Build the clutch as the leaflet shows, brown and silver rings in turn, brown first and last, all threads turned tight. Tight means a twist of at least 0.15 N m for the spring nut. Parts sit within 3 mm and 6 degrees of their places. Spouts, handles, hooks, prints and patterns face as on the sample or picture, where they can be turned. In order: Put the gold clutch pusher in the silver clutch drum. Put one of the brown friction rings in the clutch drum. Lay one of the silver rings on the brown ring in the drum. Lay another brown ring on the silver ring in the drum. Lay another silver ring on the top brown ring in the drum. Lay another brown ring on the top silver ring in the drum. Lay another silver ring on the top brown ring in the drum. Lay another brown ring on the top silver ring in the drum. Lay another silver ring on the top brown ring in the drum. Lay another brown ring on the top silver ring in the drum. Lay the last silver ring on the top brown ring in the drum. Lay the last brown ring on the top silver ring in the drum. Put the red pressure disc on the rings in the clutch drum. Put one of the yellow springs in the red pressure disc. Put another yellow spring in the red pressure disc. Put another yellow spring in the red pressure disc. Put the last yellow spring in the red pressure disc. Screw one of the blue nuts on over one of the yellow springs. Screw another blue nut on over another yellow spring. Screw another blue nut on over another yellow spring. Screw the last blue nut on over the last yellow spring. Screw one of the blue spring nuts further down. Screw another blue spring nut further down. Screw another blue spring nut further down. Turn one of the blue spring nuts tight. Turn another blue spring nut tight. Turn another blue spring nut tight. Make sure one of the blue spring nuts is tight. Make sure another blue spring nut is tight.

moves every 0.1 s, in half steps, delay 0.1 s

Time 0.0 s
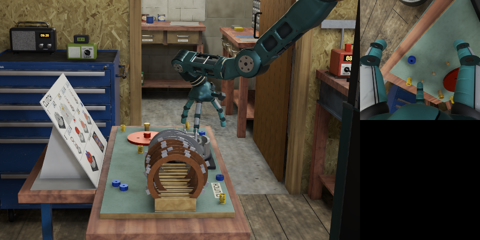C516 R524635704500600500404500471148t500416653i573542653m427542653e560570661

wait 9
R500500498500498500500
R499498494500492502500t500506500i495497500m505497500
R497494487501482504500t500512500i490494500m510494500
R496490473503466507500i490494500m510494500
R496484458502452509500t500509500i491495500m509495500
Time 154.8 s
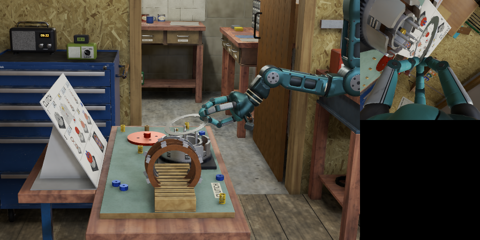C516 R523611651403521487480402492000t500491652i504502651m495503651e641583661

R502534500
R502534500
R502530500500502500500
R500522500
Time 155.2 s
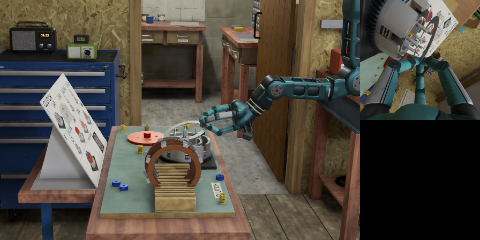C516 R523617651402519495481402493000t500491652i504502651m495503651e642583662

R498516500
R498510500
hold
R500502500
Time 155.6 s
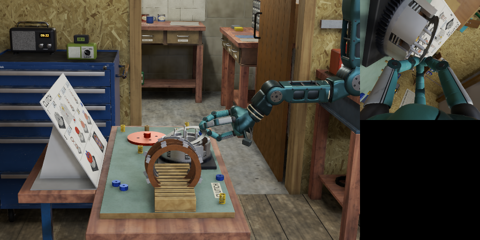C516 R523621651402519496481402493000t500491652i504502651m495503651e641583662

Rt500523485i473485476m527484476
R500496500t500508496i490494494m510494494
R500490500500498498500t500499500i500500501m499500500
R500490502502494490500t500499500i501500500
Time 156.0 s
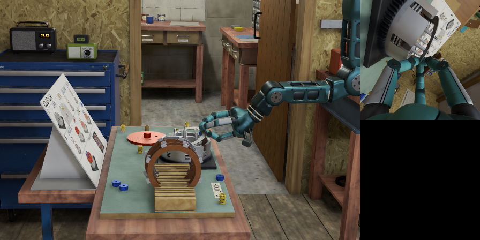C516 R523621651402519496481402493000t500490652i505503651m494503651e641583662

R503492505504488480500t500501499i499500499m501499499
R507492508506482473500t500501499i499500499m501499499
R512494511505478468500t500500499i500500499m500500499
R512500511505476464500t500492500i508504500m493504500
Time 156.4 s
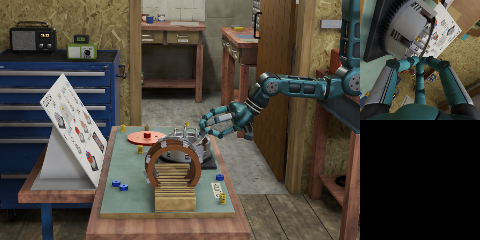C516 R524620652406531489470405488002t500488652i507504652m492504652e639583661

R509506508505478464500t500496500i504502500m497502500
R503510505505478464500t500492500i508505501m493504500
R499512504507478465500t500497500m496502500
R496516501507480467500t500492500i509505500m492505500
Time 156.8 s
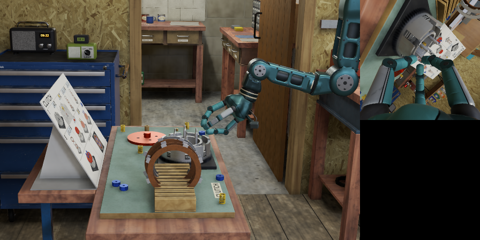C516 R526621653419554476450416479013t500482652i511507652m488507652e629583661

R492520500506482471500t500498500i504502500m496502500
R492522498505486477500t500493500i507504500m492504500
R495522497504490482500t500494501i507504501m493504501
R496520497502494490500t500495501
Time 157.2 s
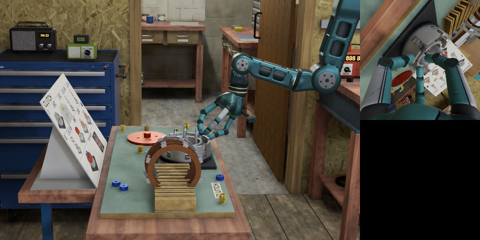C516 R525625653436570469438429468027t500477652i518511652m482511652e617581662

R498518500t500498500
R500512500
R500508500
hold
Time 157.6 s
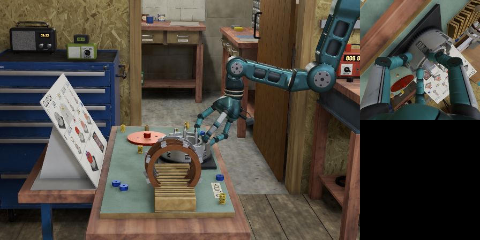C516 R525629653440573468435432465039t500472652i524514653m476514653e614581662

hold
hold
R502494500497500504500
R504486499495502505500
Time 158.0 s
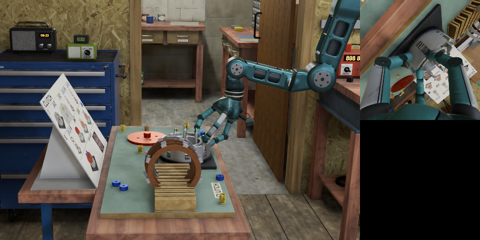C516 R525630653440573468436432466040t500472652i524514653m476514653e614581662

R511470494490506508500
R520458484483514511500t500502500i497498500m503498500
R527448461474526509500t500508500i492495500m508495500
R526446436466538505500t500507500i495497499m505497499
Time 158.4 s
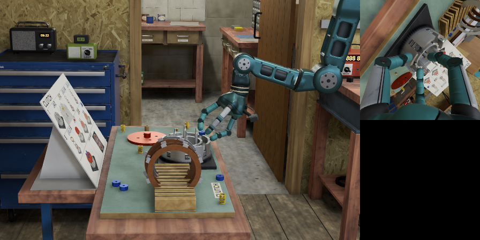C516 R528623650433566466438425477037t500473652i523513653m477513653e619582662

R519452410460550498500t500509497i489493495m512493495
R510460392453556492500t500501500i498499500m502499500
R500468382451558488500t500503501i497499501m503498501
R493474380452558486500
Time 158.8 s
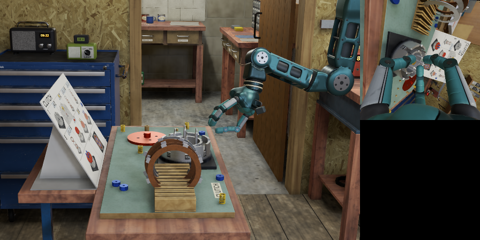C516 R531613631423559474436426522020t500480651i515509651m485509651e626583660

R488476381452558486500t500503501
R489480385452556484500t500512495i485491492m516491492
R487480385452554484500t500501500i499500500m500500499
R486482383452554484500m498501501
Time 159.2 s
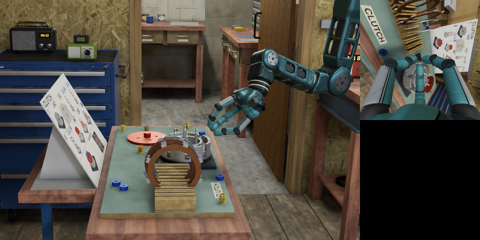C516 R529608607422561487448448568005t500487651i509505650m491505650e623582656

R480484379450556483500
R474490382450556483500
R467498395454550484500
R466508411460540487500
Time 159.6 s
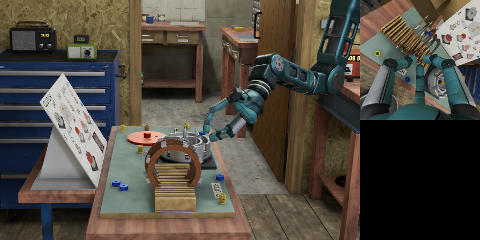C516 R525606583426567495477481596016t500483653i514508652m486508653e614579645

R468510438471528492500
R475510464482516496500
R485506485492508498500
hold
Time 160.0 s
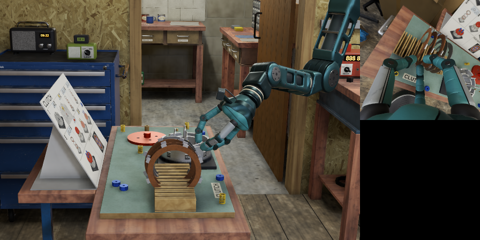C516 R520608572430571496494500600016t500483653i514508652m486508653e608575637

hold
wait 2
R498502502
R493504503
R491508502
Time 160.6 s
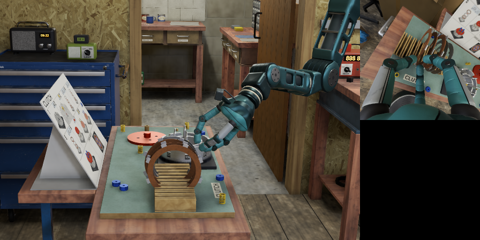C516 R519608572430571496495500600016t500483653i514508652m486508653e607575636

R487512501
R484516501
R479518502
R481520502
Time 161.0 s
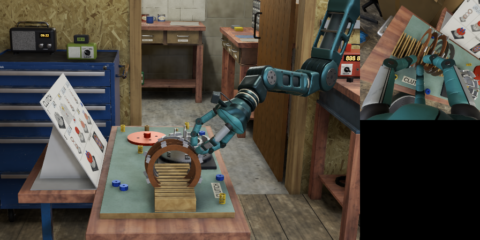C516 R517611572430571496495500600016t500483653i514508652m486508653e606574636

R484518501t500503500i498499500m503498500
R488512499t500506500i496498500m505497500
R492508500
R496504501t500506500i496498500m504497500
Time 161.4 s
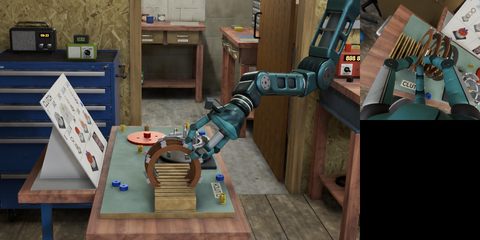C516 R513614572430571496495500600012t500486653i513507652m488507653e603573635

Ri496497500
Rt500500499i495497500m500500499
R498502502t500500499i495497499m500500499
Rt500503499m501499499
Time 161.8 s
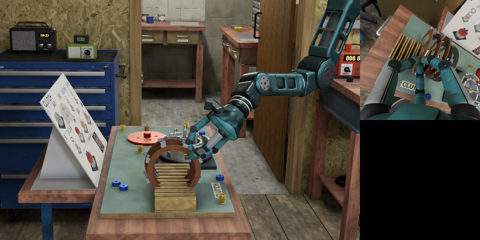C516 R513614572429571496495500600005t500489654i509505653m491505653e603573634

Rt500516493i486492490m515491491
Rt500527484i473484477m528484478
Rt500534475i465479464m536479466
Rt500533476i466480466m533480468
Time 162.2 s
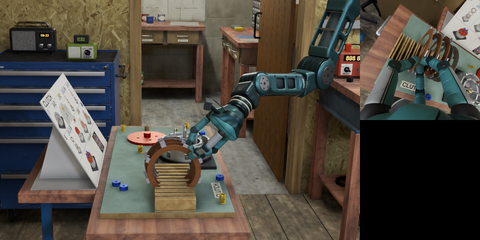C516 R513615572429571496495500600000t500490653i506504652m494504651e603573634

R500494500t500533476i470482470m530482471
R500486500i470482470m529482472
R500472500i470482470m529482472
R500460500i470482470m529482472
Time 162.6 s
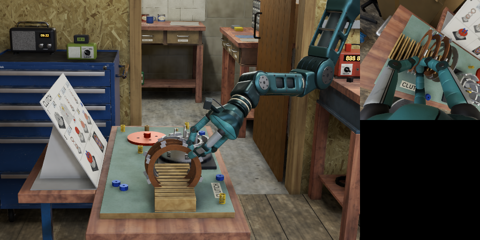C516 R513613572430571496495500600000t500490653i504502650m497502650e603573635

R503442495502500500500i471481471m528482473
R508426489504500501500i471481471m528482473
R516410481508502502500i471481471m528481473
R523400476514502501500t500533475i471481471m531482469
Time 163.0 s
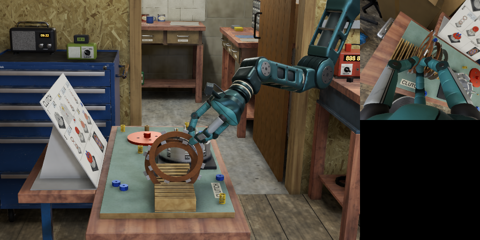C516 R513602571430571496494499600000t500490653i504502650m497502650e602572633

R530396476520500502500i468482467
R536398483528500502500
R539418508538496502500t500533476
R537440538547494502500
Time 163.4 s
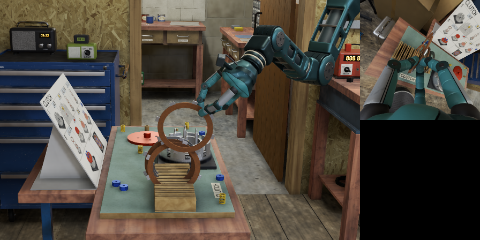C516 R519582567429570506495486599000t500489653i504502650m497502649e600567624

R528476571554488503500
R521506594556484504500
R512534609556482504500
R505548613552480505500
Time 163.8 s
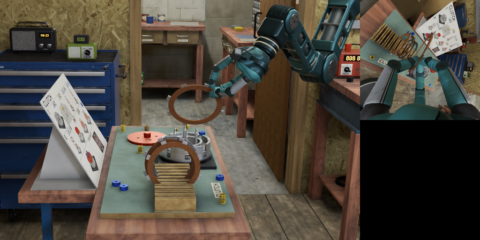C516 R525575580426562524488452587000t500489653i504502650m497502649e602567623

R501558613550480504500
R499562612548480504500
R497562610547478502500
R495562609547478502500
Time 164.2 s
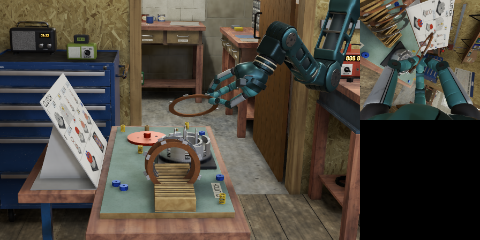C516 R526585603419549533479424562000t500489653i504502650m497502649e609576636

R494564607545478501500
R494566605543478501500
R497564593538480502500
R498560579535484501500
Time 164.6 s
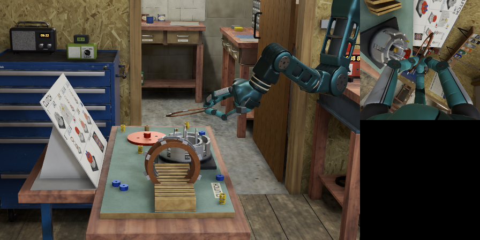C516 R524598625414538533472409531000t500489653i504502650m497502649e619581650

R496546556524488501500
R497532536515492499500
R499518516
R501506504502500500500
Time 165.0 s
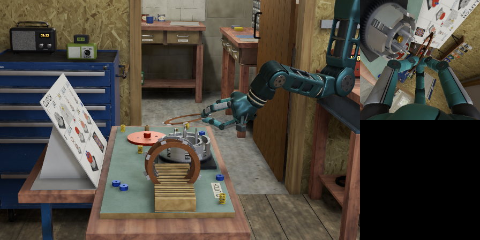C516 R524608638410532531470405511000t500489653i504502650m497502649e626583656

R500500500
hold
hold
R500502500
R500508500500498500500
